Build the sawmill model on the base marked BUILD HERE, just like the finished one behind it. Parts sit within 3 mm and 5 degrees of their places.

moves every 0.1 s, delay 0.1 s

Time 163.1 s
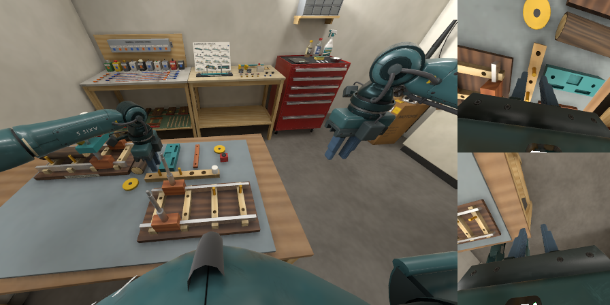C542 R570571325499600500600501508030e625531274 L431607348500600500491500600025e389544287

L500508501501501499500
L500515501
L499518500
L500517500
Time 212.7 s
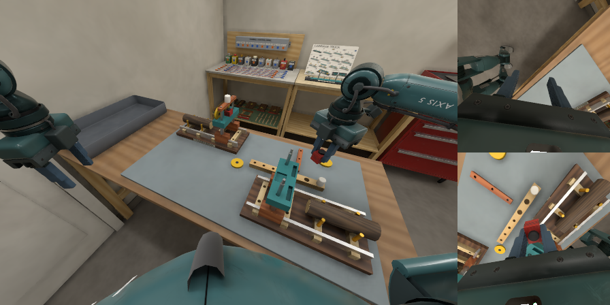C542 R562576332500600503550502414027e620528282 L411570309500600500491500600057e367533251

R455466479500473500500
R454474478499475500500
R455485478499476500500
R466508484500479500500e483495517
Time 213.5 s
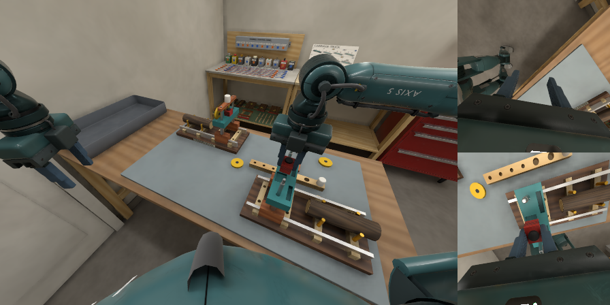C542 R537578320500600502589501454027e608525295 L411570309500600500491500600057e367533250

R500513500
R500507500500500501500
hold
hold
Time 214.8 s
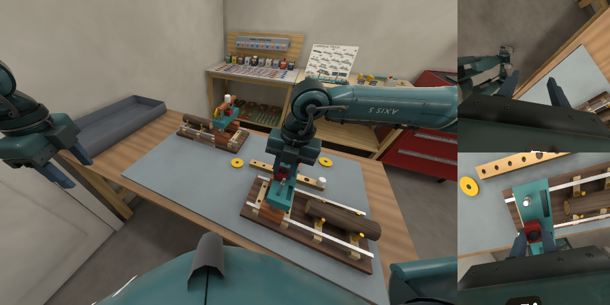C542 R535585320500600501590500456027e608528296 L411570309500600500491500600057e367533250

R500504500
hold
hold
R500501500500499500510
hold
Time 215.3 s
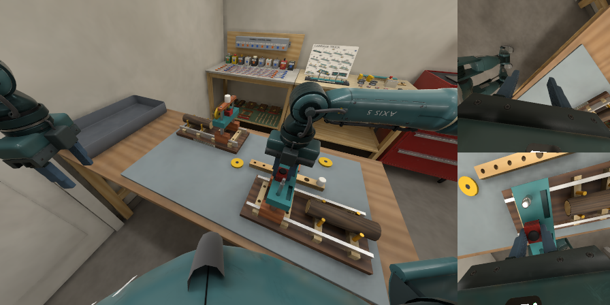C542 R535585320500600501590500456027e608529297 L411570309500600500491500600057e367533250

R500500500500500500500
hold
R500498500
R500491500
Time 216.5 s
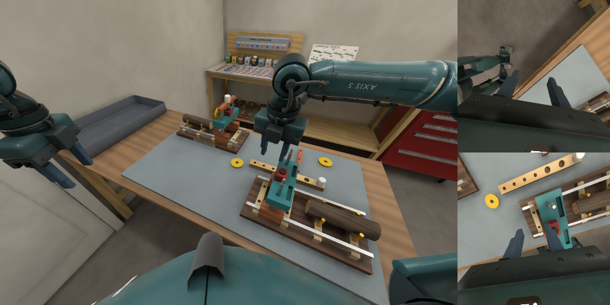C542 R524578338509599511579500439056e591522307 L411570309500600500491500600057e367533250

R470519550511518491500
R472522547510518491500
R474526545510518490500
R477534539509517490500
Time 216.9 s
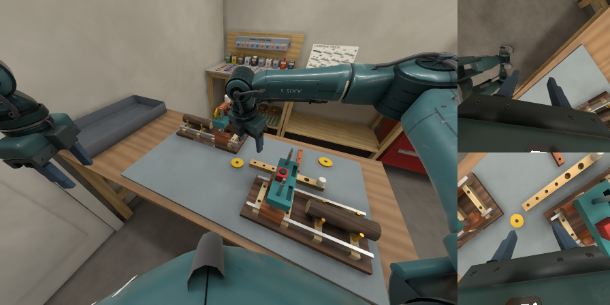C542 R512587359527594520559500419072e565525316 L411570309500600500491500600057e367533250

R481541532507515490500
R488544521506513492500
R495542511505510494500
R499537504503505496500
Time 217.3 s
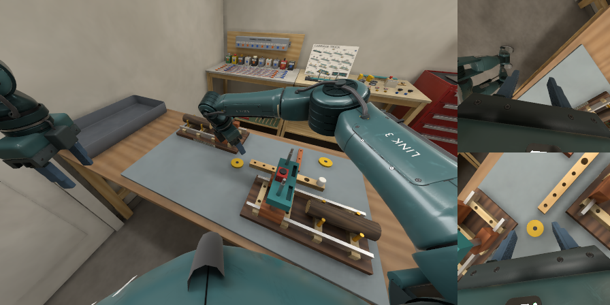C542 R506603368542589520543501410072e544538317 L411570309500600500491500600057e367533250

R500531501
R500522500
R500513500
R499506500
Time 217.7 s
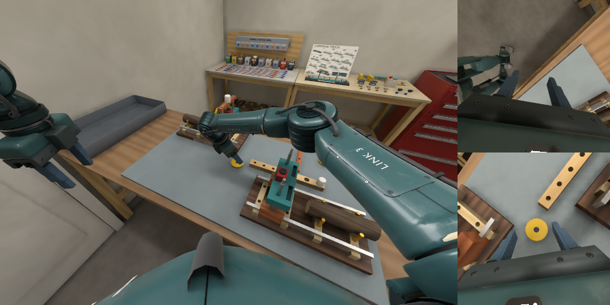C542 R506614369545587520540501408072e541544317 L411570309500600500491500600057e367533250

hold
hold
hold
R501500500500501500500
hold
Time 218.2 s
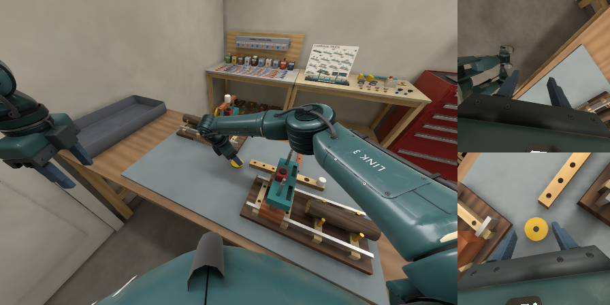C542 R506615369545587520540501408072e541544317 L411570309500600500491500600057e367533250

hold
hold
R500509499
R501518497
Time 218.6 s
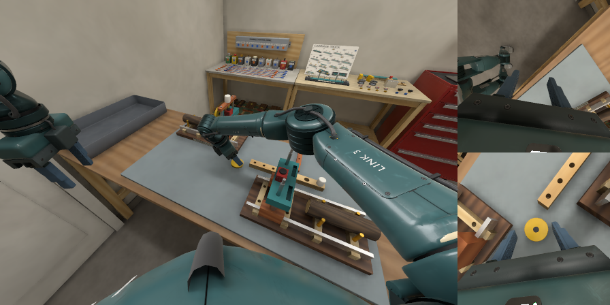C542 R506617369545587520540501408072e541545317 L411570309500600500491500600057e367533251

R501519498
R500513499
R500506500
hold
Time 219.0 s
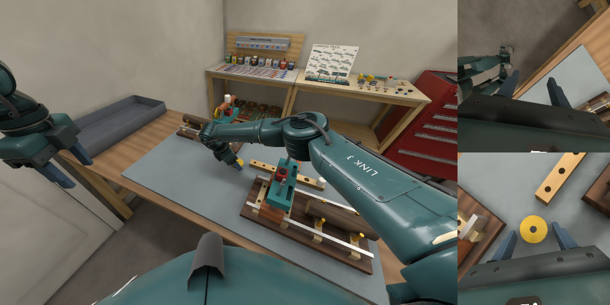C542 R506623368545587520540501408072e540549316 L411570309500600500491500600057e367533250

hold
R500500500500500500474
hold
hold
hold
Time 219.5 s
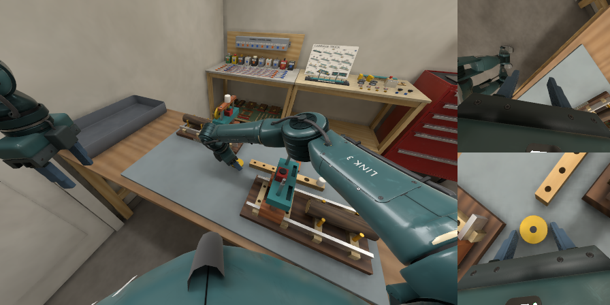C542 R506623368545587520540501408057e540549316 L411570309500600500491500600057e367533250

hold
hold
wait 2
R500492500
R500482500
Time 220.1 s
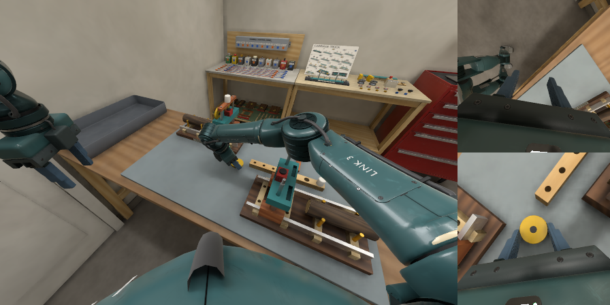C542 R506622368545587520540501408055e540548316 L411570309500600500491500600057e367533250

R501471500
R501465500
R501463500
R501466499
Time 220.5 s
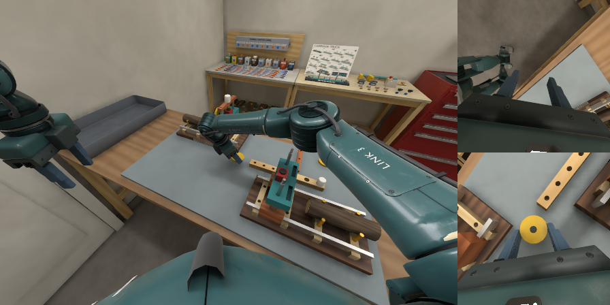C542 R507610368545587521540501408055e543539317 L411570309500600500491500600057e367533250

R501471500
R500477500
R500484500
R500490500
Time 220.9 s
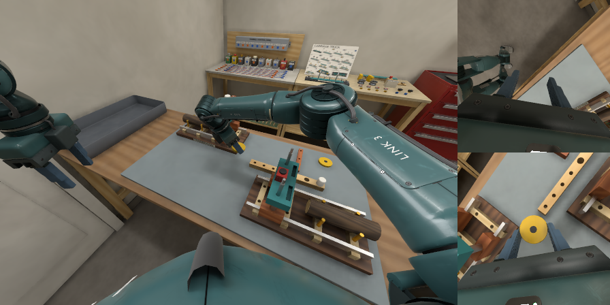C542 R507597368545587520540501408055e545533317 L411570309500600500491500600057e367533250

hold
R500499500
hold
hold
B501499496
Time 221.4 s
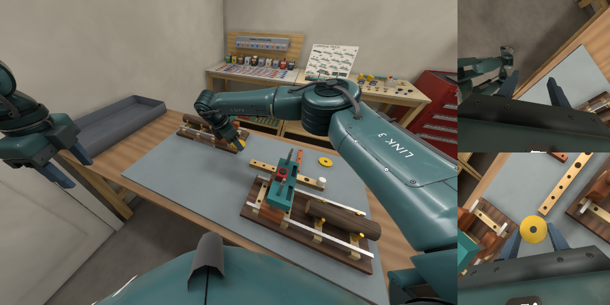C542 R507596368545587520540501408055e545533317 L411570309500600500491500600057e367533250

B504499486
B509497473
B513496459
B516494446
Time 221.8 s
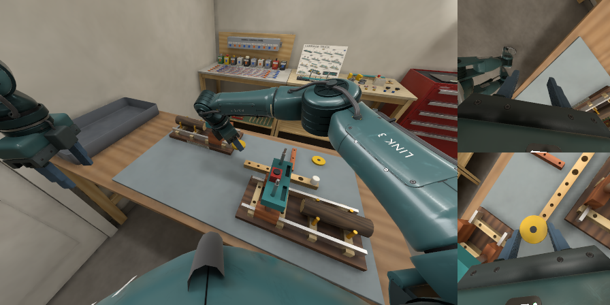C542 R507596368545587520540501408055e545533317 L411570309500600501491500600057e367533251

B519493438
B521492432
B522492428
B522492428
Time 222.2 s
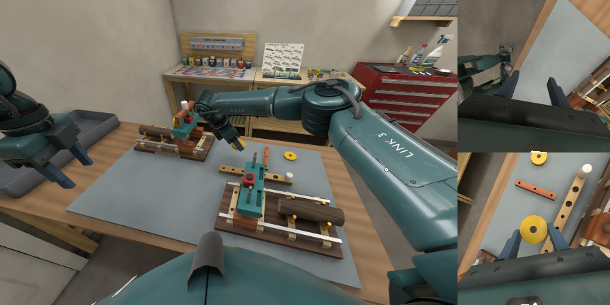C542 R507596368545587520540501408055e545533317 L411570309500600500491500600057e367533250

B521493432
B518493439
B516494447
B512496459
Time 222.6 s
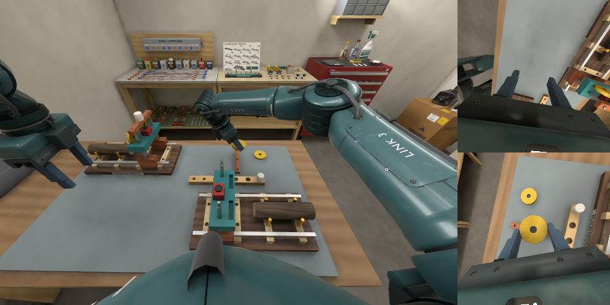C542 R507596368545587520540501408055e543533317 L411570309500600500491500600057e366533248

B508497472
B504499486
hold
hold
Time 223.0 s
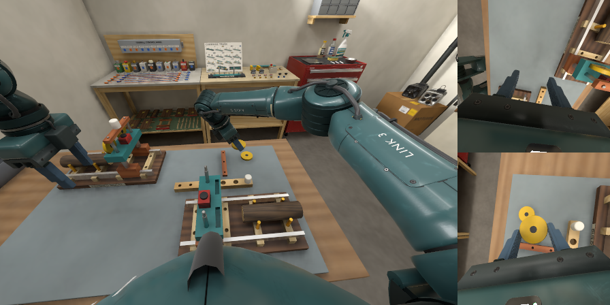C542 R507596368545587520540501408055e545533317 L411570309500600500491500600057e367533250

hold
hold
R498497491498501505500
R495494479495503511500
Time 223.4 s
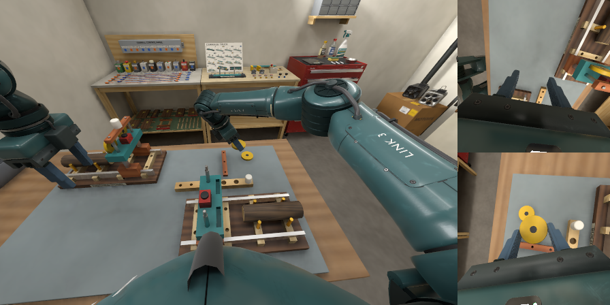C542 R506596366543588519539501408055e547532317 L411570309500600500491500600057e367533250

R494490470493504518500
R492488465491505523500
R490487462489506527500
R489486460489507530500
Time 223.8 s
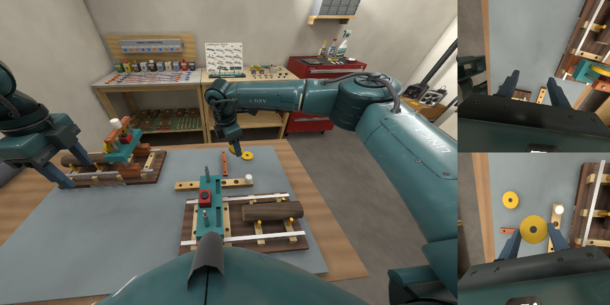C542 R503590352512599506533501405055e565531317 L411570309500600500491500600057e367533250

R489485461490507531500
R489484462490507531500
R488483463491507531500
R488482464492507532500
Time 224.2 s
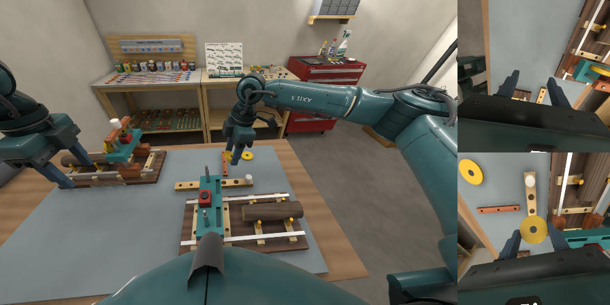C542 R498583335466594493522501402055e587537311 L411570309500600500491500600057e367533250

R488481464493507532500
R490480464494506531500
R491482465496505529490
R492486468497505525500
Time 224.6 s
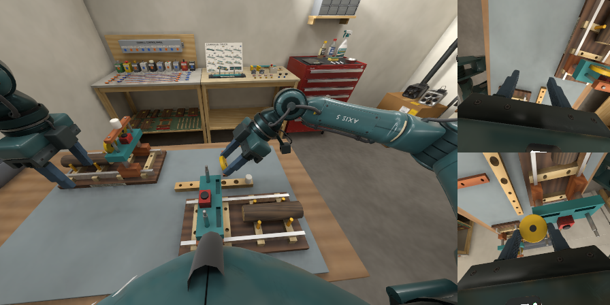C542 R494574318424565492511501401054e605547300 L411570309500600500491500600057e367533250

R493496474497504521500
R495506482498503516500e516515481
R498511491499502509500
R499511497
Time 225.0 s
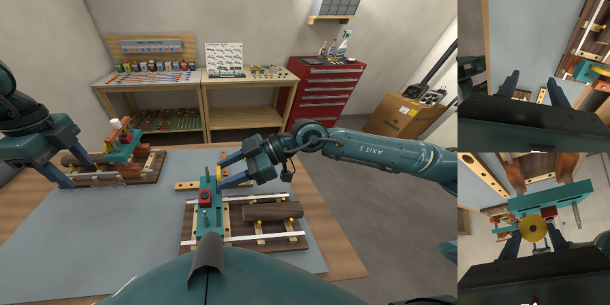C542 R492576312413549494507500400054e612554291 L411570309500600500491500600057e367533250

R499507500500500501500
hold
hold
hold
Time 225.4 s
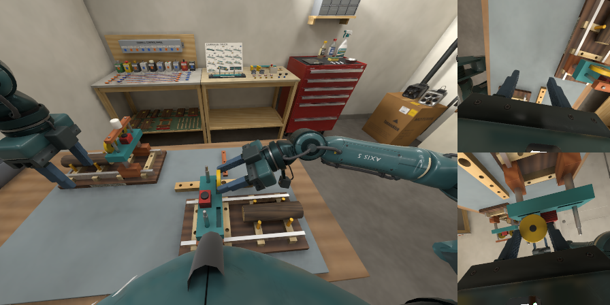C542 R492577312412548494507501400054e612555291 L411570309500600500491500600057e367533250

hold
R499500501
R497501502500499499500
R497502503
R498502502
R499502501
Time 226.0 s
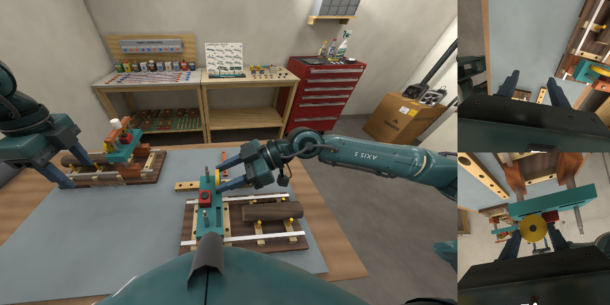C542 R491578313413549494508500400054e611555292 L411570309500600500491500600057e367533250

R500503500
R500503500
R500503500
hold
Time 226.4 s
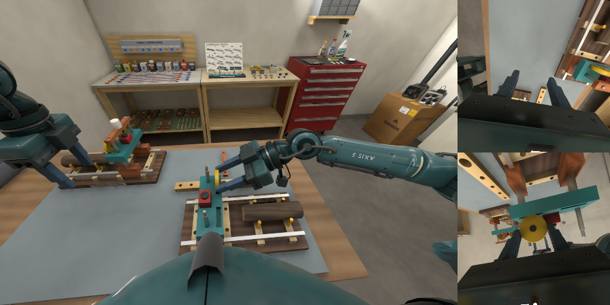C542 R491579313413549494507500400054e611556292 L411570309500600500491500600057e367533250

hold
hold
R500503500
R500506500
R500506500
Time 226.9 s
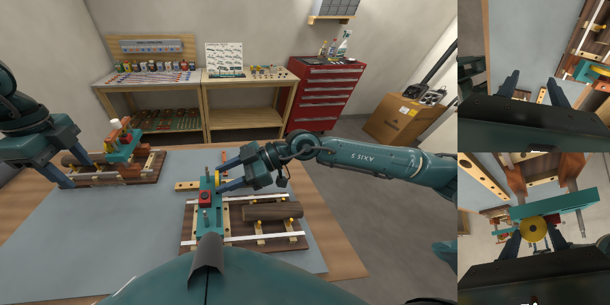C542 R491580313413549494508500400054e611557292 L411570309500600500491500600057e367533250

R499504500499500500511
hold
hold
R500500500
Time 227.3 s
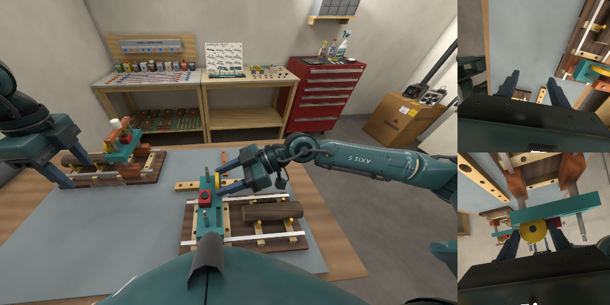C542 R490582313413549493508500400065e610557292 L411570309500600500491500600057e367533250

hold
hold
R506493500
R512487502
R517486507501500497500
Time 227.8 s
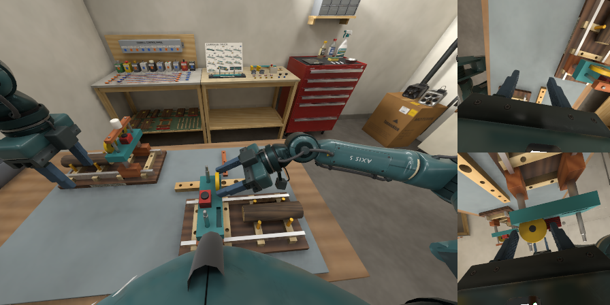C542 R492580313413549493507500400065e612556291 L411570309500600500491500600057e367533250

R519489513501499494500
R518502527501498489500
R517516541501497484507
R516524549502496480500
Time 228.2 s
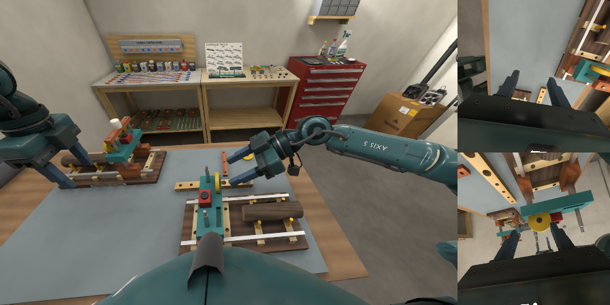C542 R500578322420559493509500400065e611552293 L411570309500600500491500600057e367533251

R516528551503496478500e472489528
R516529552504497476500
R517529552505497476500
R517529553505496476500
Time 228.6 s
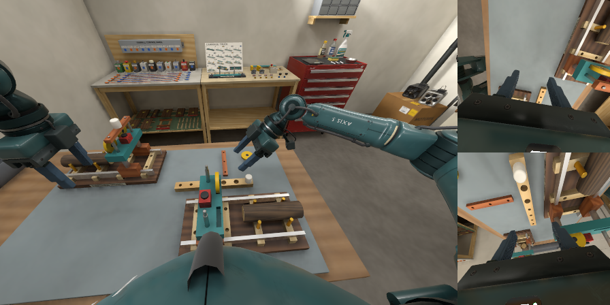C542 R507590344444583492515500401072e597548305 L411570309500600500491500600057e367533251

R517528553505496476500
R517527553506497476500
R516526551506497478500
R514526545505497482500
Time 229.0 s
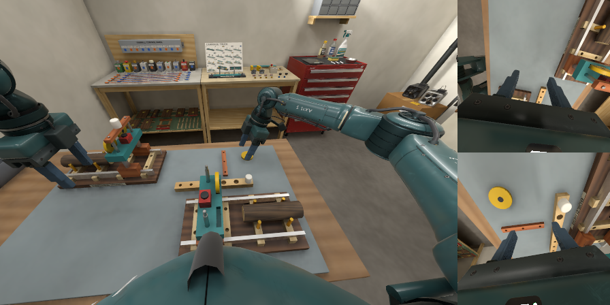C542 R514602367477597495521500402072e576545315 L411570309500600500491500600057e367533250

R511526536505498485500
R508527524504498489500
R504525512503498492500
R502520505
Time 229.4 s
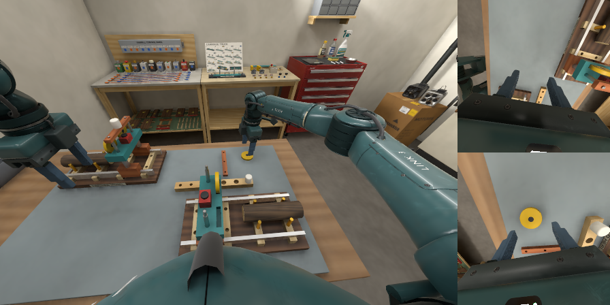C542 R519613380496600500524500403072e561549317 L411570309500600500491500600057e367533250

R500513502
hold
R499502500
hold
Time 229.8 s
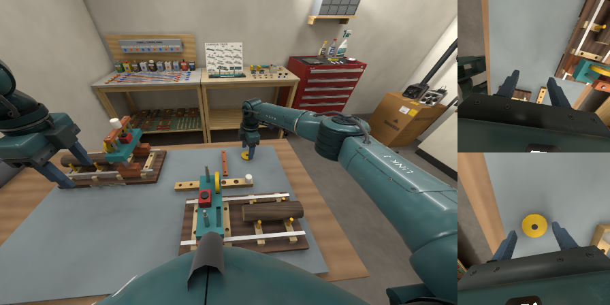C542 R519618381498600501525501403072e559550317 L411570309500600500491500600057e367533250

hold
hold
R501508499
R501514499
R501514499499500500500
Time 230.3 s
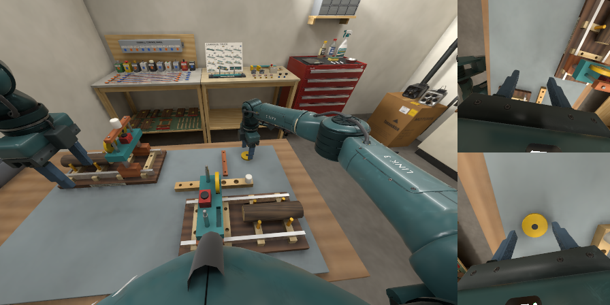C542 R519621380498600501525501403072e559552317 L411570309500600500491500600057e367533251

R500510499
R500506500
hold
hold
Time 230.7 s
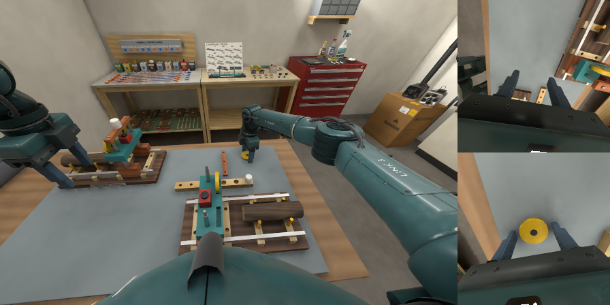C542 R519624380498600500525501403072e558553317 L411570309500600500491500600057e367533251

R500500500500500500474
hold
hold
hold
